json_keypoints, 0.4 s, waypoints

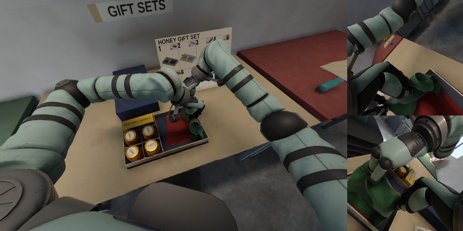R 503 56 133, 0 -1 -100, -51 86 -1, 0, tips 12 28 105, 17 40 105, 5 40 106. L 432 13 133, 0 0 -100, -51 86 -1, 0, tips 12 -28 104, 17 -41 105, 5 -40 105. Base. Camera 165 19 510, 56 16 -82, 22 -97 -4
{"right": {"points": [503.4, 57.6, 253.1, 508.0, 47.8, 133.2, 497.9, 65.1, 133.1], "thumb": [12.4, 27.7, 105.4], "index": [17.3, 39.6, 104.7], "middle": [4.7, 39.9, 105.6]}, "left": {"points": [431.1, 14.0, 253.4, 426.4, 22.0, 133.3, 436.6, 4.8, 133.5], "thumb": [12.3, -27.9, 104.4], "index": [17.0, -40.7, 104.5], "middle": [4.6, -39.9, 105.4]}, "base": [0.0, 0.0, 0.000]}

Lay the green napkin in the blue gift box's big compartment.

{"right": {"points": [466.1, 120.7, 205.0, 470.8, 111.1, 85.1, 460.6, 128.3, 85.0], "thumb": [15.1, 51.1, 96.6], "index": [16.0, 26.7, 99.4], "middle": [4.2, 33.4, 102.1]}, "left": {"points": [394.2, 77.0, 205.2, 389.3, 85.3, 85.2, 399.5, 68.0, 85.3], "thumb": [14.8, -47.9, 97.1], "index": [16.6, -30.5, 99.6], "middle": [4.4, -32.3, 101.8]}, "base": [0.0, 0.1, 0.000]}
